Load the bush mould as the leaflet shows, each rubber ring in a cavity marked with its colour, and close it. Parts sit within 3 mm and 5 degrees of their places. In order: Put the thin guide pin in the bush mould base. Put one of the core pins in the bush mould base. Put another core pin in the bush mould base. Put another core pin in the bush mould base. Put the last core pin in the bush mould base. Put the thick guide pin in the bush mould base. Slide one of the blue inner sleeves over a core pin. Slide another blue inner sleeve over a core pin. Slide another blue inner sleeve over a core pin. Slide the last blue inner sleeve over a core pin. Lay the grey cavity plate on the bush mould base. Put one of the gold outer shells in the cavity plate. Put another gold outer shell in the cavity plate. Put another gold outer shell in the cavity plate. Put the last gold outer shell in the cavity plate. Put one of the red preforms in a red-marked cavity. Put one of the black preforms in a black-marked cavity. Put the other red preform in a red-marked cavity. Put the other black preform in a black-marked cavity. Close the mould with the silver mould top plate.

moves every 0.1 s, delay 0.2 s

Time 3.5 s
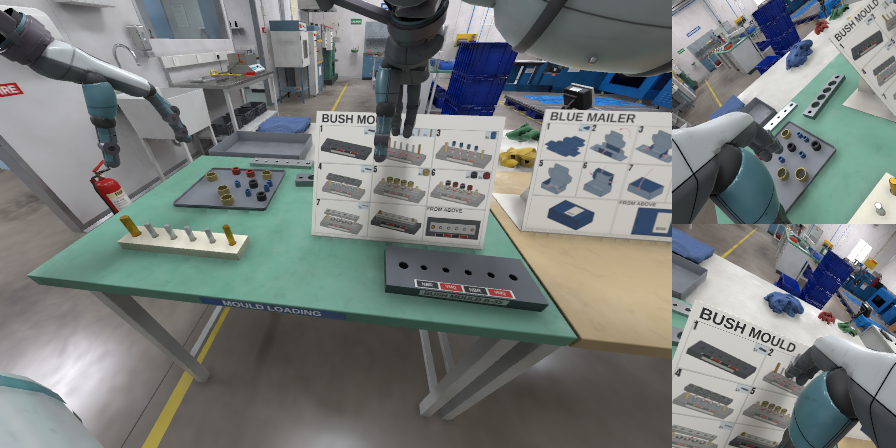C540 R527535356500600499544501590119t521486652i530630654m506630655e613499274 L408540364500600500455500411119t521514652i530370654m506370654e336561282 E526539

hold
R500499500e500502501 L500501500
R500496500e500511505
R500493500e499514507
R500491500e498514508 Le500496496
R500488500e497510507 L500501500e499496494
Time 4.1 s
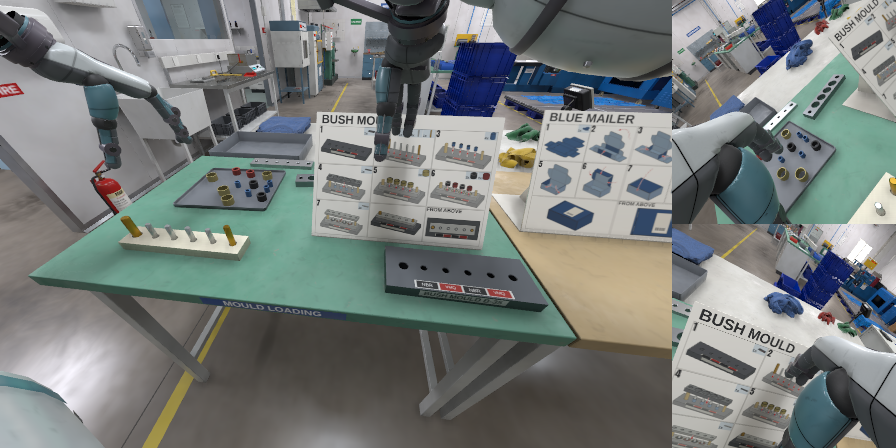C540 R527534356500600499544500590119t521486652i530630654m506630655e613502275 L408541364500600500455500411119t521514652i530370654m506370654e336561282 E526539

R500484500e496506506 Le499494493
R500483499e495503505 Le499494492
R500480499e495500505 Le500493492
R500479500e494498504 Le500493491
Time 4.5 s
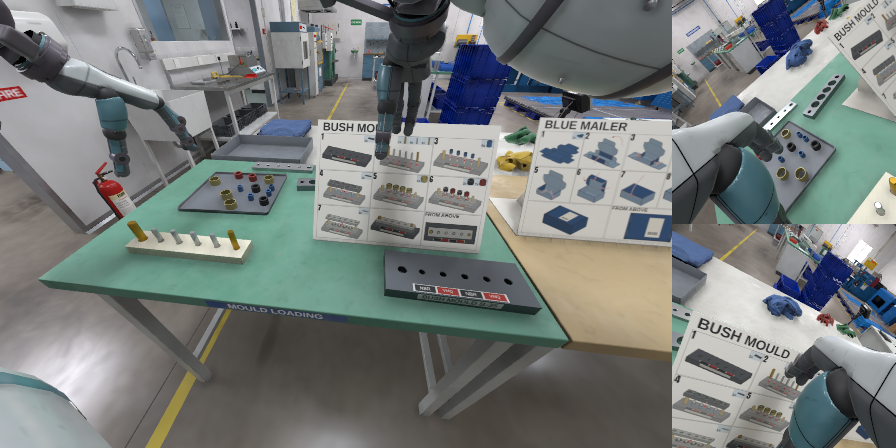C540 R527534358500600499544500590119t521486652i530630654m506630655e613511279 L408546365500600500455499411119t521514652i530370654m506370654e336565282 E526539

R500479500e494496504 Le500493491
R500478500e493496504 Le500493491
R500478500e493495504 L500501500e500493491
R500478501e493495504 Le500493491
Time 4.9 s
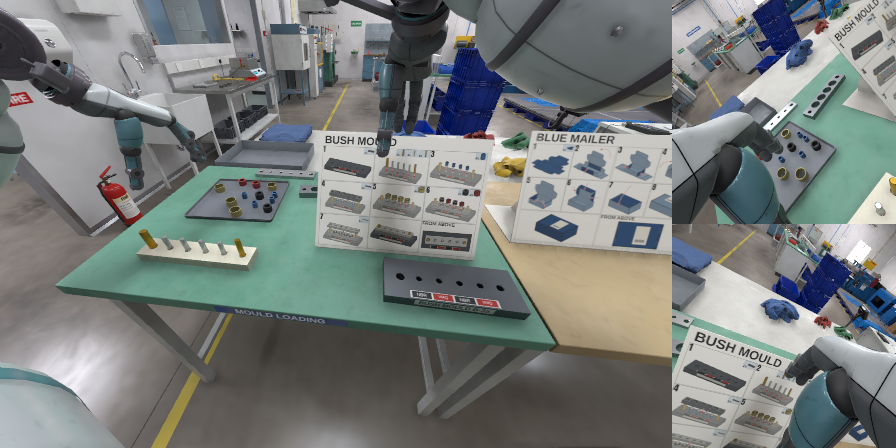C540 R528534359500600499544500590119t521486652i530630654m506630655e612519283 L409554367500600500455499411119t521514652i530370654m506370654e337570280 E526539

R500479500e493495504 Le501493492
R500480500e493496503 Le501492491
R500482500e494495502 Le501491491
R500485501e494496502 Le501491491
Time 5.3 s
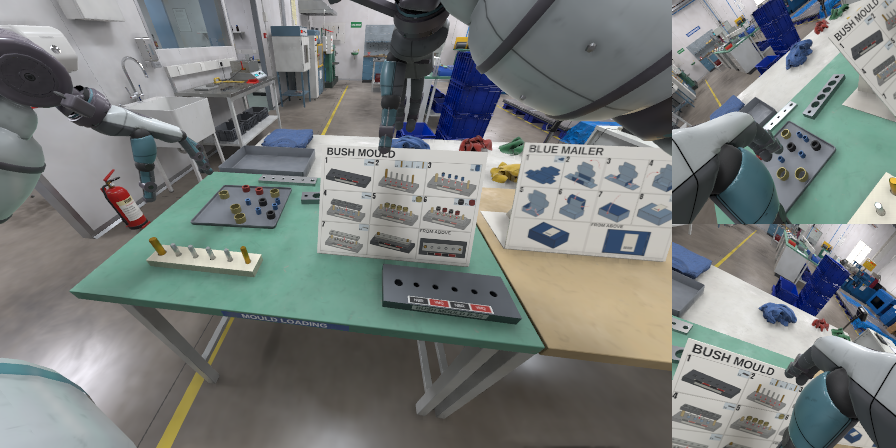C540 R529533361500600499544500590119t521486652i530630654m506630655e610524286 L410562369500600500455499411119t521514652i530370654m506370654e338574278 E526539

R501488500e494500503 L500500500e501494493
R500491500e493503503 Le501495496
R500495500e494502503 L500499500
hold
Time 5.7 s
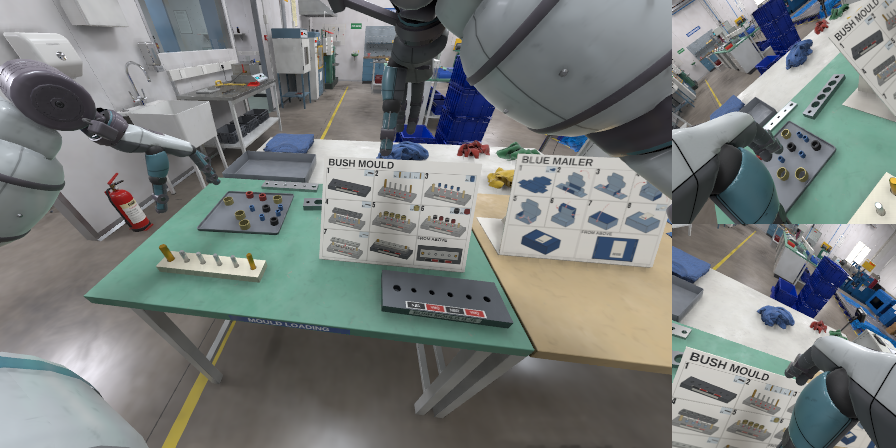C540 R530535363500600499544500590119t521486652i530630654m506630655e608532289 L411571371500600500455499411119t521514652i530370654m506370654e339580277 E526539

hold
R500500500
hold
hold
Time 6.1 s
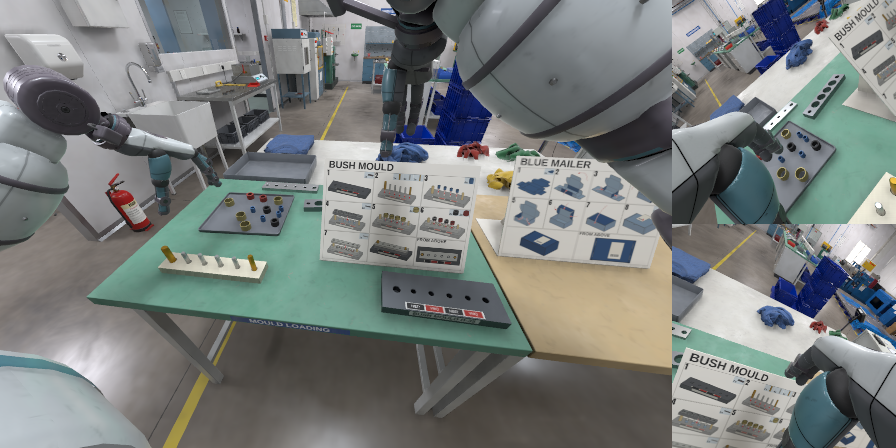C540 R530535363500600499544500590119t521486652i530630654m506630655e607534290 L411572371500600500455499411119t521514652i530370654m506370654e339581276 E526539

hold
B500501500
B500504499
B499508497
B499512495
B499516493
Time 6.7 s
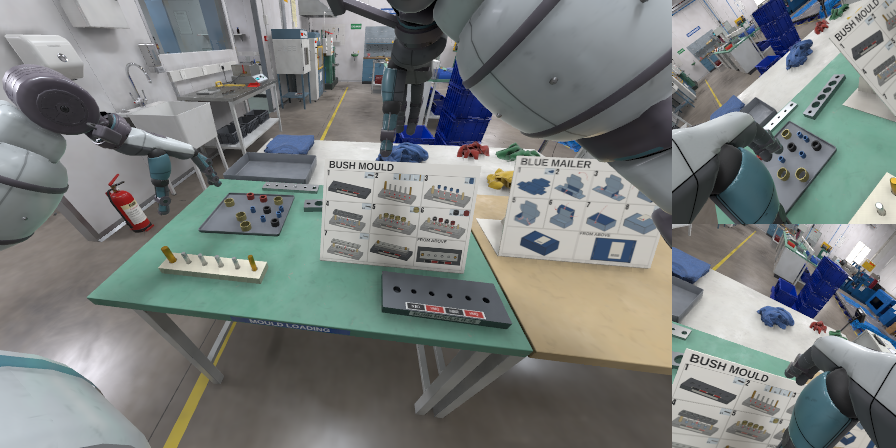C540 R530535363500600500544500590119t521486652i530630654m506630655e607534290 L411572371500600500455500411119t521514652i530370654m506370654e339581276 E526539

B498520492
B498524490
B498527489
B498531487
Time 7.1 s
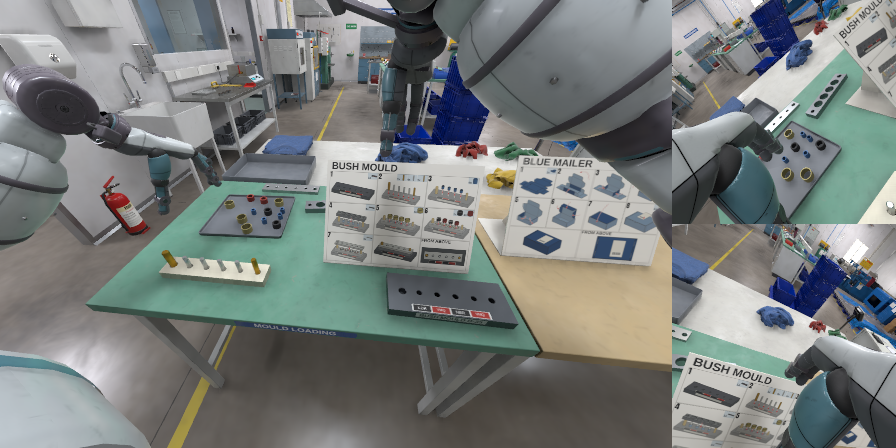C540 R530535363500600500544500590119t521486652i530630654m506630655e608534290 L411572371500600500455500411119t521514652i530370654m506370654e340581276 E526539

B497533486
B497536485
B497538485
B497539485
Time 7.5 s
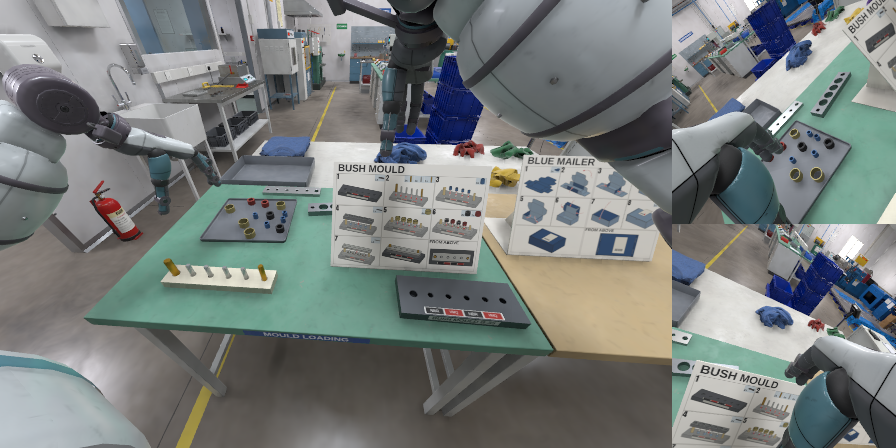C540 R530535363500600500544500590119t521486652i530630654m506630655e608534290 L411572371500600500455500411119t521514652i530370654m506370654e340581275 E526539

B497540484
B497541483
B497542483
B497541483
